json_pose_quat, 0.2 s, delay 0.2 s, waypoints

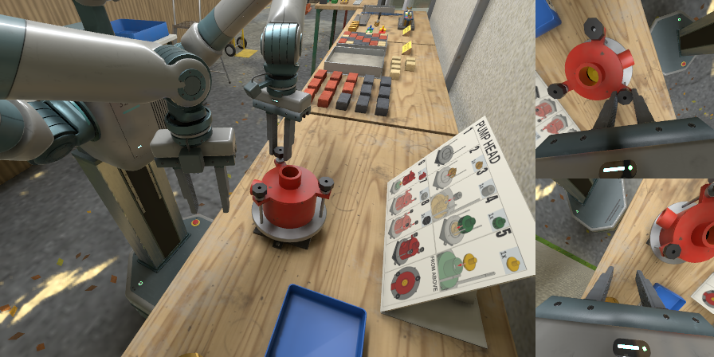R 471 -180 191, 0 0 -100, 88 48 0, 52. L 511 63 176, 0 0 -100, -99 15 0, 32. Base. Camera 753 -444 586, -36 65 -67, 88 47 -2
{"right": {"position": [0.471, -0.180, 0.191], "rotation": [0.001, 0.508, 0.861, -0.001], "gripper": 0.052}, "left": {"position": [0.511, 0.063, 0.176], "rotation": [0.002, 0.654, -0.757, 0.000], "gripper": 0.032}, "base": [0.000, 0.000, 0.000]}

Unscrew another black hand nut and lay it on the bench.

{"right": {"position": [0.473, -0.174, 0.196]}, "left": {"position": [0.511, 0.063, 0.186], "rotation": [0.001, 0.653, -0.757, 0.000], "gripper": 0.023}, "base": [0.000, 0.000, 0.001]}
